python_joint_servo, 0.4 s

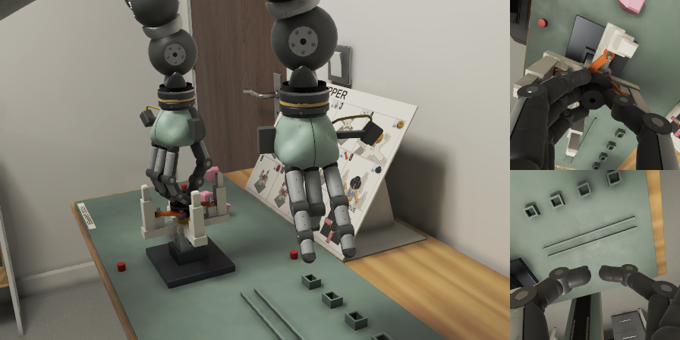R joints 122 48 -125 110 -73 16 -107, 501 -288 182, 0 0 -100, -26 -97 0, 8, tips 0 -13 129, 23 103 129, 0 12 131, -23 101 130. L joints 118 7 -119 112 -57 17 30, 432 1 146, 0 0 -100, 95 30 0, 21, tips 0 18 145, 23 -14 146, 0 -21 147, -23 -13 145. Torso joints 780. Base. Camera 172 -856 479, 40 86 -32, 90 -43 -4
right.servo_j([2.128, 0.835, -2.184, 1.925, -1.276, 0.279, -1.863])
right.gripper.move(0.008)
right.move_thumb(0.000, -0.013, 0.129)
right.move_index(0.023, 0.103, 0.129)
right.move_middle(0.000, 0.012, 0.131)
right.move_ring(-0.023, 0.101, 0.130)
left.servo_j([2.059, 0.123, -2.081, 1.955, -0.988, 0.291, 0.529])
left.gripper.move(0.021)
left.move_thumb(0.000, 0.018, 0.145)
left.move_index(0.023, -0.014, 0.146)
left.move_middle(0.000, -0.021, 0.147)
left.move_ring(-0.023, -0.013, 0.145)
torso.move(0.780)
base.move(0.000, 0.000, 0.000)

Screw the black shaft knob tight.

right.servo_j([2.125, 0.835, -2.185, 1.926, -1.273, 0.275, -1.862])
right.move_ring(-0.023, 0.103, 0.130)
left.servo_j([2.150, 0.069, -2.189, 1.971, -0.835, 0.329, -0.330])
left.gripper.move(0.006)
left.move_thumb(0.000, 0.015, 0.144)
left.move_index(0.023, -0.015, 0.146)
left.move_middle(0.000, -0.015, 0.146)
left.move_ring(-0.023, -0.014, 0.146)
torso.move(0.781)
